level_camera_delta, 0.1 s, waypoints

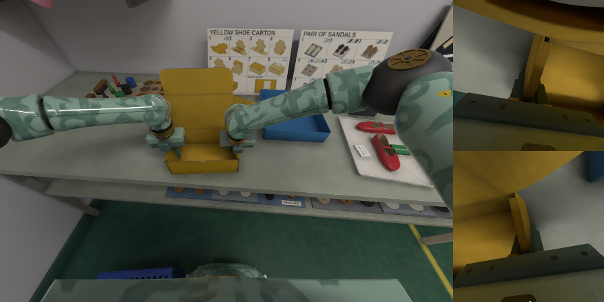R 33 472 377, -1 95 31, 100 0 5, 9. L -192 468 345, 2 100 0, 100 -2 5, 18. Base. Head 0 52. Camera 494, 0 79 62, 100 0 0

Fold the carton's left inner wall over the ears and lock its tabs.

R500511499502500500499 L498500502500499501489 B500501501 E501500
